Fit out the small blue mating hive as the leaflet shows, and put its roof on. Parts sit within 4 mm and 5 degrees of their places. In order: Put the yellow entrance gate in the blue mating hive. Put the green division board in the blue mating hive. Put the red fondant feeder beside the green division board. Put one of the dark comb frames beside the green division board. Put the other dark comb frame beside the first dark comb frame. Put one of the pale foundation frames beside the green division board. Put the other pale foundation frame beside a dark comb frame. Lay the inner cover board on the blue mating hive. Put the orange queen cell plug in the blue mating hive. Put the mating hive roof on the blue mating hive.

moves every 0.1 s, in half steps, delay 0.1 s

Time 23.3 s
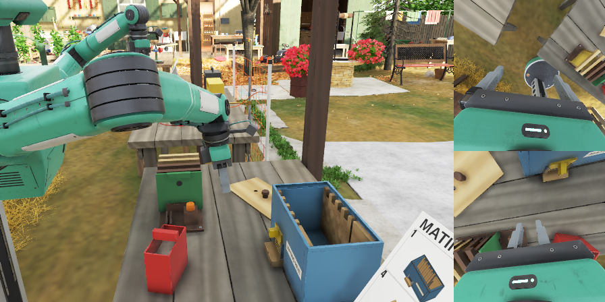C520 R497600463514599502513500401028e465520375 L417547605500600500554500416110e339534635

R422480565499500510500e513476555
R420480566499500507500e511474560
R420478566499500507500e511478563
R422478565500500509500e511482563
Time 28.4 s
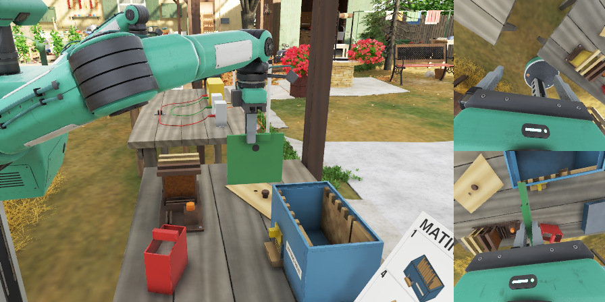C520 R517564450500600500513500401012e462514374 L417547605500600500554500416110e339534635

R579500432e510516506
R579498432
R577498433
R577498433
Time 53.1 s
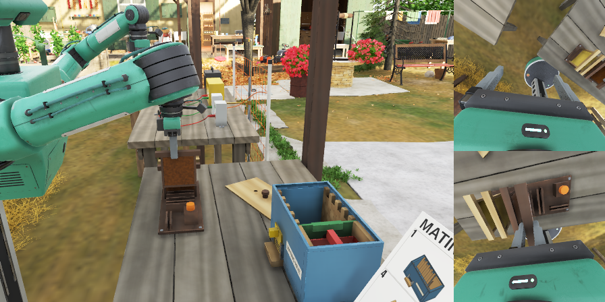C520 R460592505500600500513500401017e474519415 L417547605500600500554500416110e339534635

R512394489e479454480
R527406475e482462469
R553438456e490486455
R574470440
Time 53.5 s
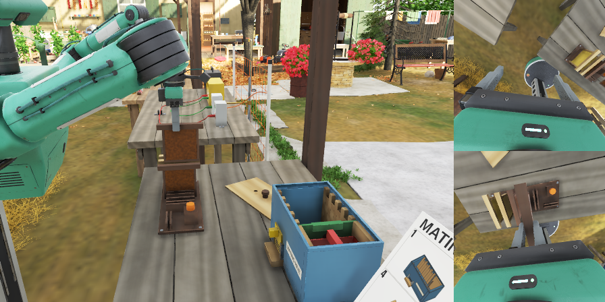C520 R466570500500600500513500401017e469509407 L417547605500600500554500416110e339534635

R583488432
R586492433
R586494433
R583494432
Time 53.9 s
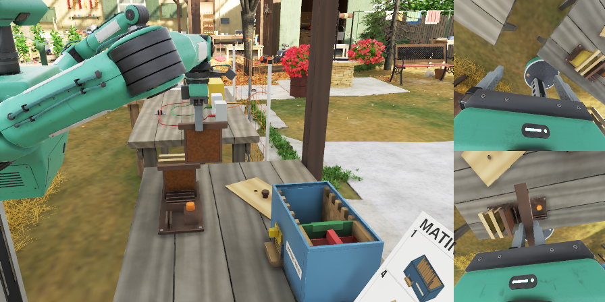C520 R485568486499600500513500401017e469513394 L417547605500600500554500416110e339534635

R583494432
R585494431
R586494433e497512474
R584494434e498510480
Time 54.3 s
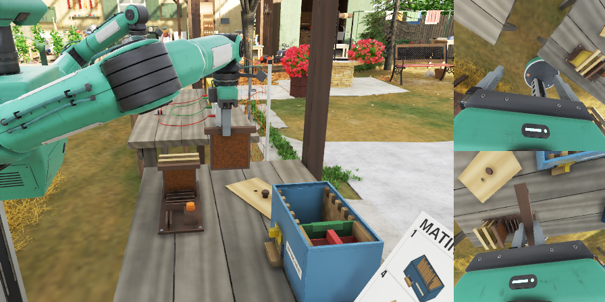C520 R502567474499600500513500401017e468516387 L417547605500600500554500416110e339534635

R583494432e501514486
R583496432e502514492
R584498434
R586496433
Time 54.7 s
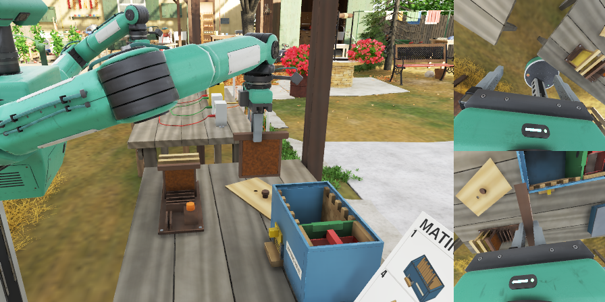C520 R521567460499600500513500401017e468519383 L417547605500600500554500416110e339534635

R583496432
R583498432
R582500435
R577504440
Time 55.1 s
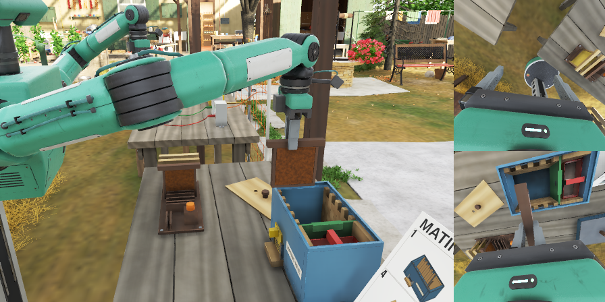C520 R541566445499600500513500401017e469522385 L417547605500600500554500416110e339534635

R552518459
R527530478
R508520491
hold
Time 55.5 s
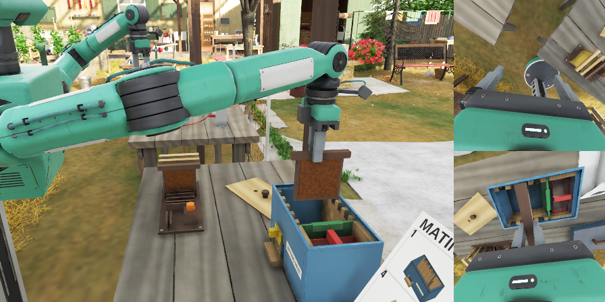C520 R551571438500600500513500401017e472526389 L417547605500600500554500416110e339535635

hold
hold
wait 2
R497498499
hold
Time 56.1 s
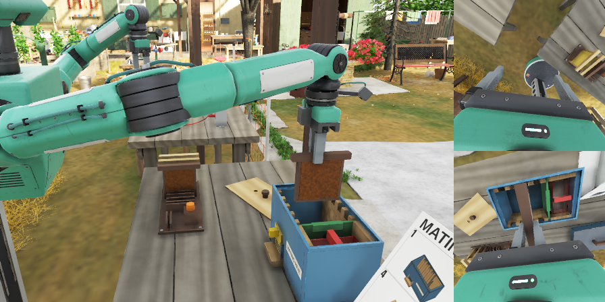C520 R551571438500600500513500401017e472526389 L417547605500600500554500416110e339535635

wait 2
R496518498
R496540498
R498564497
R499578498
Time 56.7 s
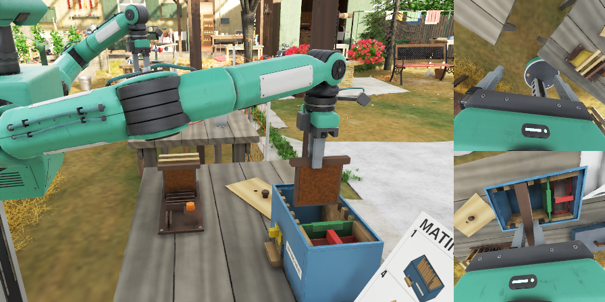C520 R551575438500600500513500401017e472528388 L417547605500600500554500416110e339535635

R499584498
R496580498e506532499
R496564498
R496544498
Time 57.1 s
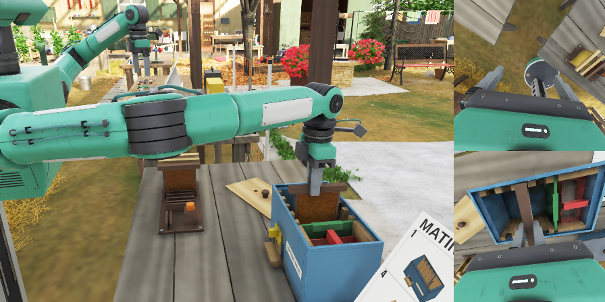C520 R551595438500600500513500401017e473537386 L417547605500600500554500416110e339534635

R496522498
hold
R499498498
hold
hold
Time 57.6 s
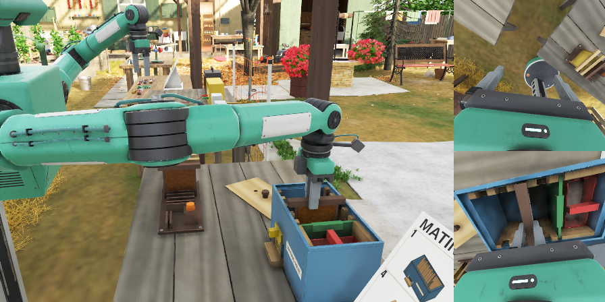C520 R551600438500600500513500401017e473538385 L417547605500600500554500416110e339534635

R497502499
R497506499
R499508498
R498510497
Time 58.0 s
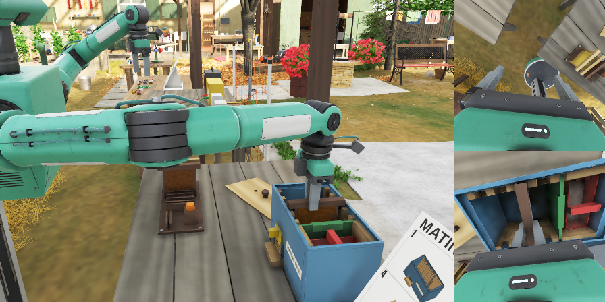C520 R551601438500600500513500401017e474539385 L417547605500600500554500416110e339534635

R496510498500498500500
R496510498
R499508498
R499508498
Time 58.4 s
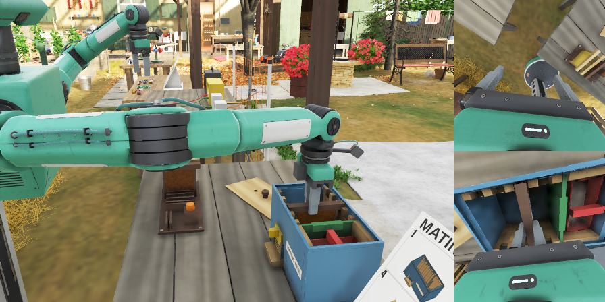C520 R551604438500600500514500401017e474540385 L417547605500600500554500416110e339534635

R497508499
R496510498
R498510497
R499508498
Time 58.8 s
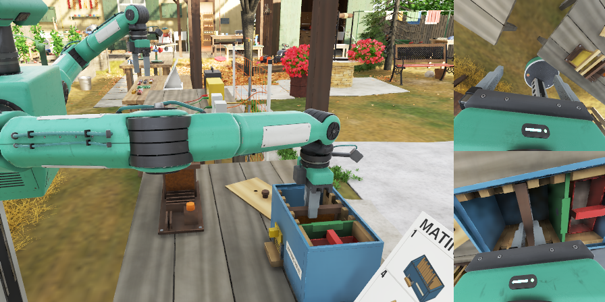C520 R551606438500600500514500401017e474541385 L417547605500600500554500416110e339534635

R499512498
R499498498
hold
hold
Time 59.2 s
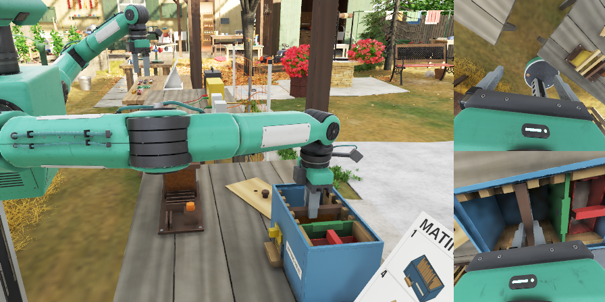C520 R551606438500600500514500401017e474542386 L417547605500600500554500416110e339534635

hold
hold
hold
R496498498500500500510
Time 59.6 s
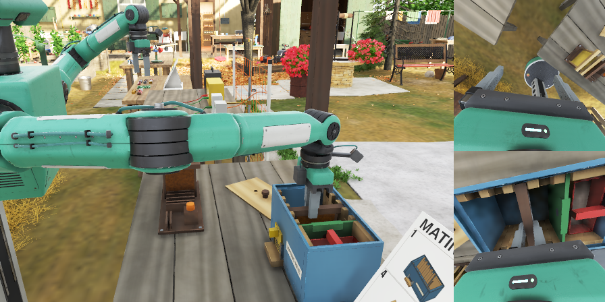C520 R551606438500600500514500401017e474541385 L417547605500600500554500416110e339534635

R496498498500500500508
R499498498
hold
R497486499
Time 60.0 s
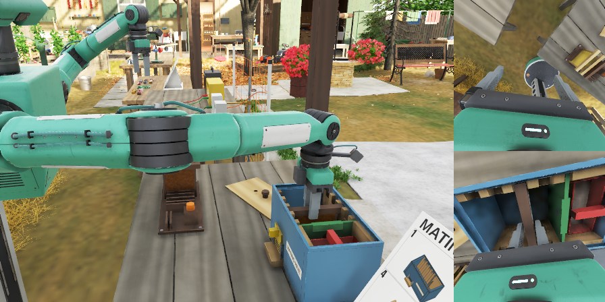C520 R551606438500600500514500401025e474541385 L417547605500600500554500416110e339534635

R497464499
R491444505
R477434516
R457444534
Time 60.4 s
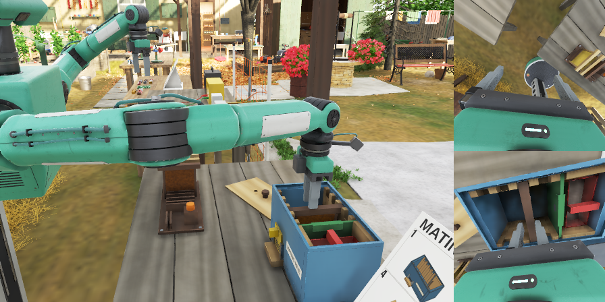C520 R550598439500600500514500401025e473538385 L417547605500600500554500416110e339534635

R436468553
R424488564
R420496566
R418498567
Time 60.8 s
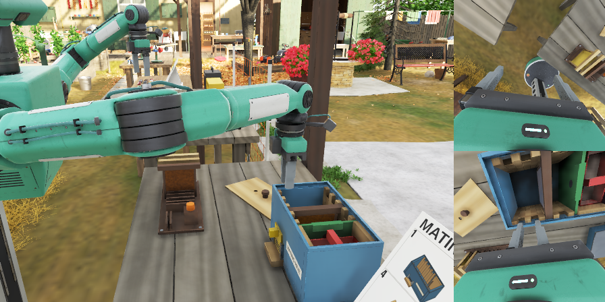C520 R534592453500600500514500401025e472533382 L417547605500600500554500416110e339534635

R418498567e501482513
R418500567e504486519
R420500566e506492522
R420500566e507492528
